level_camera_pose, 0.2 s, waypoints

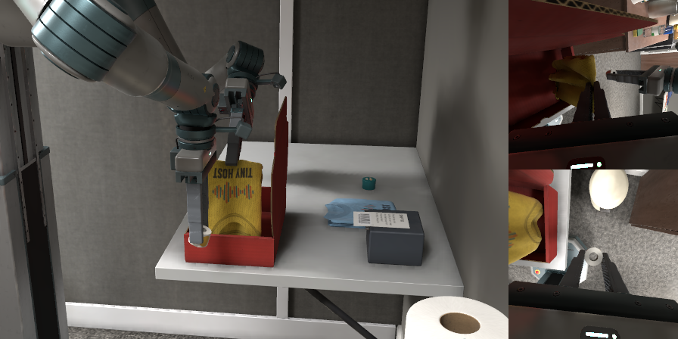R -103 507 1102, 0 100 0, -14 0 -99, 35. L -46 431 1282, -10 69 -72, -10 -72 -68, 5. Base. Camera 634, 0 33 94, 100 0 0
R474627525500600500486500401035 L488608570490569428490428432005 B500500500

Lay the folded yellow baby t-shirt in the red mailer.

R474627526500600500486500401033 L488609569489564424491423437000
